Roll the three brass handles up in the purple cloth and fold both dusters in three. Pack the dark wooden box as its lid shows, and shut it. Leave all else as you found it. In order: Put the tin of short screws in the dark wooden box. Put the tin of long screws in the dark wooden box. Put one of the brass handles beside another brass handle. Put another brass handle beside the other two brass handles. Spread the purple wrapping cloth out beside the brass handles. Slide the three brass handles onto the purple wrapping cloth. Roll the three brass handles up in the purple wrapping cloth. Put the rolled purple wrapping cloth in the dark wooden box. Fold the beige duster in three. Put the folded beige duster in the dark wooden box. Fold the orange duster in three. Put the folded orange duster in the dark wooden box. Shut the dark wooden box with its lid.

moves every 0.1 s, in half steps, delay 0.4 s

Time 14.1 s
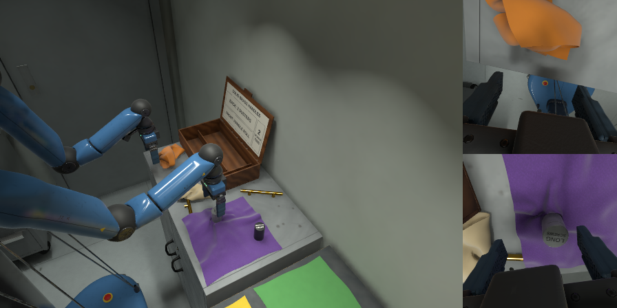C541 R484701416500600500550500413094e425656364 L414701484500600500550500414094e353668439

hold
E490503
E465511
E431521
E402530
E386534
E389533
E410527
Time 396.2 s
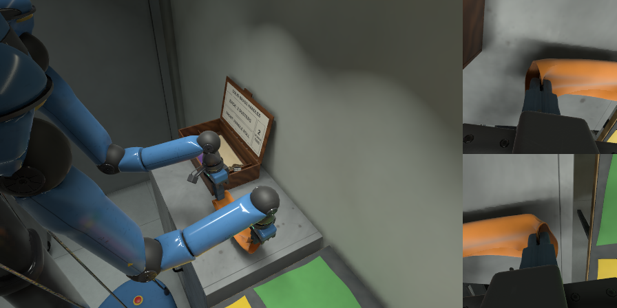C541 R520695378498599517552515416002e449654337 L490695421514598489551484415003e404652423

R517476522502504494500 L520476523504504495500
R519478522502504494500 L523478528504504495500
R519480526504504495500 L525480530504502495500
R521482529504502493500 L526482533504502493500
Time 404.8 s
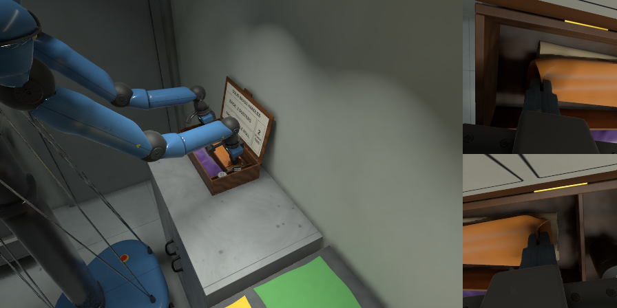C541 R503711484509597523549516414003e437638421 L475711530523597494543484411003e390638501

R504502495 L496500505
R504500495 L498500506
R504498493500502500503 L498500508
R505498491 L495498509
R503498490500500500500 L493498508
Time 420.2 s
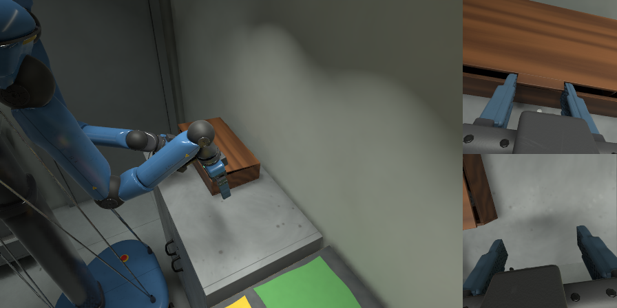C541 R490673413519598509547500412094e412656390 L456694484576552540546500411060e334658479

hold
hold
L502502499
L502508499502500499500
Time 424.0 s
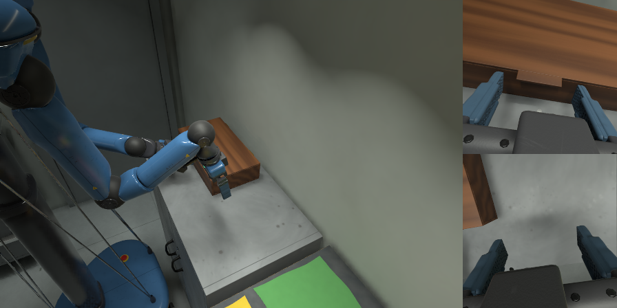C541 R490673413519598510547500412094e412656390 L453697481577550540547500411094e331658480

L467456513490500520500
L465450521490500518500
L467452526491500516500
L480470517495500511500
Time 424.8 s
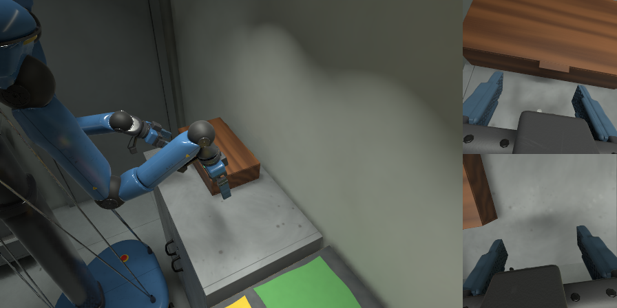C541 R490673413519598510547500412094e412656390 L438680484564570533546500411094e324657481

hold
L499500502
hold
L499500502
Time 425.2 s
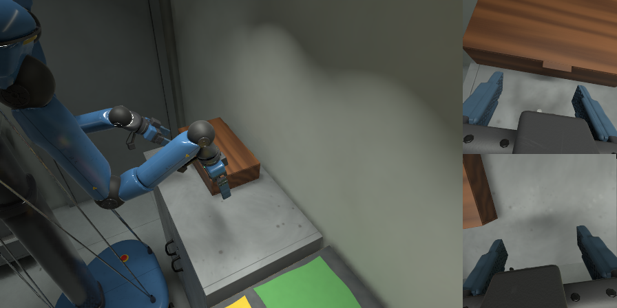C541 R490673413519598510547500412094e412656390 L438680484564570533546500411094e325657481

hold
hold
hold
hold
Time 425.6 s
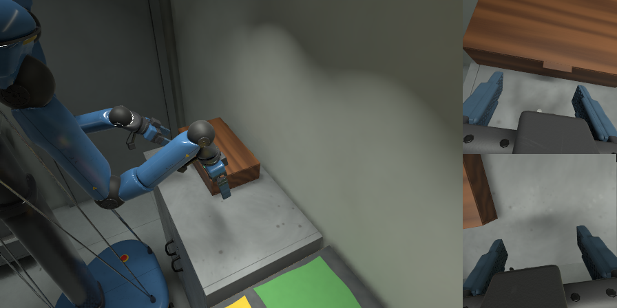C541 R490673413519598510547500412094e412656390 L438680485564570533546500411094e325657481

hold
hold
hold
hold
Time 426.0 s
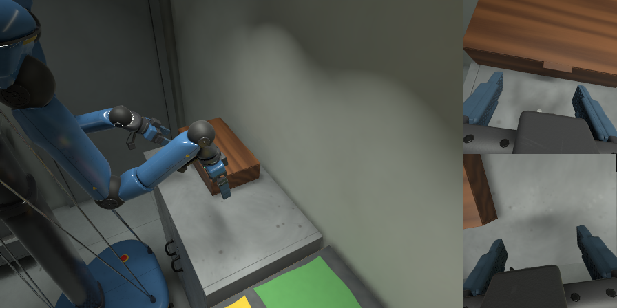C541 R490673413519598510547500412094e412656390 L438680485564570533546500411094e325657481

hold
hold
hold
hold
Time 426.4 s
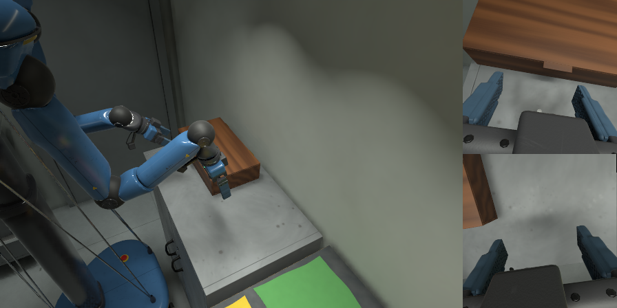C541 R490673413519598510547500412094e412656390 L438680485564570533546500411094e325657481

done
